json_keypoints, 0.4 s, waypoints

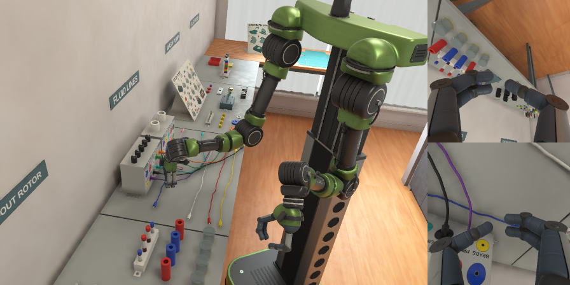R 552 -232 920, 10 -1 -100, 1 100 -1, 17, tips 0 -18 130, 12 17 131, -12 17 130. L 398 337 1088, 47 -6 -88, -16 97 -15, 17, tips 0 18 129, 12 -16 130, -12 -16 130. Base. Camera 865 930 1895, -35 -77 -53, -93 37 7
{"right": {"points": [540.5, -230.9, 1039.0, 552.0, -250.4, 919.7, 552.3, -213.0, 919.5], "thumb": [0.0, -17.6, 129.6], "index": [11.5, 16.7, 130.6], "middle": [-11.5, 16.9, 130.5]}, "left": {"points": [341.5, 344.5, 1193.9, 394.8, 355.6, 1085.3, 400.9, 319.3, 1091.0], "thumb": [0.0, 17.9, 129.3], "index": [11.5, -16.5, 130.1], "middle": [-11.5, -16.5, 130.1]}, "base": [0.0, 0.0, 0.000]}

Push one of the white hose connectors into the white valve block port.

{"right": {"points": [513.2, -140.4, 1031.2, 535.3, -150.2, 912.1, 514.0, -118.2, 911.7], "thumb": [0.0, -18.2, 129.4], "index": [11.5, 17.4, 130.9], "middle": [-11.5, 17.1, 130.6]}, "left": {"points": [342.1, 344.2, 1193.7, 395.4, 355.5, 1085.1, 401.5, 318.8, 1090.9], "thumb": [0.0, 17.9, 129.1], "index": [11.5, -16.8, 130.3], "middle": [-11.5, -16.8, 130.3]}}
